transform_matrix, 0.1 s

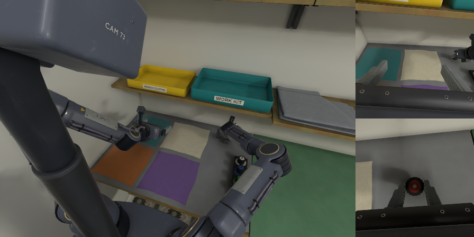R 729 -208 36, 58 -1 -82, -1 -100 0, 37. L 452 105 282, 90 -6 -44, -7 -100 0, 110. Base. Camera -117 -180 819, 74 24 -62, 32 -95 1
right matrix: 0.818 -0.009 0.576 0.729 -0.006 -1.000 -0.008 -0.208 0.576 0.003 -0.818 0.036; gripper: 0.037
left matrix: 0.438 -0.069 0.896 0.452 -0.028 -0.998 -0.063 0.105 0.898 0.002 -0.439 0.282; gripper: 0.110
base: 0.000 0.000 0.000

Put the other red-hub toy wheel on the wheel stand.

right matrix: 0.819 -0.009 0.573 0.686 -0.007 -1.000 -0.006 -0.212 0.573 0.001 -0.819 0.050; gripper: 0.028
left matrix: 0.437 -0.069 0.897 0.453 -0.028 -0.998 -0.063 0.104 0.899 0.002 -0.438 0.283
